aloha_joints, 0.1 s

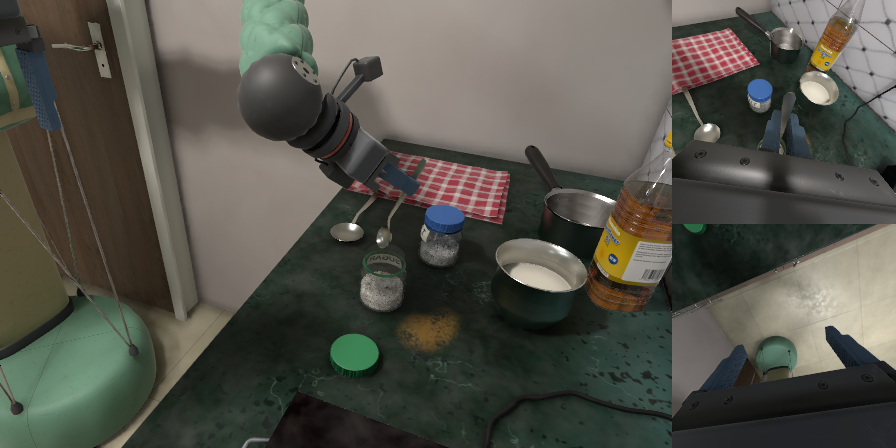R joints 100 52 -88 104 -82 98 -127, 769 -278 314, 0 0 -100, 0 -100 0, 110. L joints 97 10 -110 66 -125 92 -69, 1043 57 196, 49 62 -61, 79 -62 0, 10. Torso joints 692. Camera 1224 -464 480, -40 74 -54, 87 49 3
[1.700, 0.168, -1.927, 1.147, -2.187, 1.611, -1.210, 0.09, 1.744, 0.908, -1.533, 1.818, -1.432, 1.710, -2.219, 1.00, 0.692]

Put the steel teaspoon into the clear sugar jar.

[1.701, 0.166, -1.947, 1.151, -2.214, 1.613, -1.197, 0.00, 1.744, 0.908, -1.532, 1.818, -1.432, 1.710, -2.219, 1.00, 0.692]
